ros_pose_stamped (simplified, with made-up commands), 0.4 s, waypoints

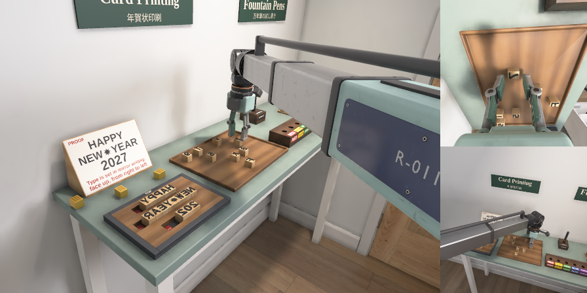R 119 -855 47, 0 0 -100, -72 70 0, 36. Base. Camera 294 6 434, -12 -89 -44, -99 11 5
pose: {position: {x: 0.1190, y: -0.8550, z: 0.0472}, orientation: {x: -0.389, y: 0.921, z: -0.001, w: 0.002}}
gripper: {position: 0.0360}
base: {forward: 0.0000, left: 0.0000, turn_left: 0.000}

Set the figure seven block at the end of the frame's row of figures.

pose: {position: {x: 0.1191, y: -0.8548, z: 0.0329}, orientation: {x: -0.385, y: 0.923, z: 0.002, w: -0.001}}
base: {forward: 0.0001, left: -0.0001, turn_left: 0.000}
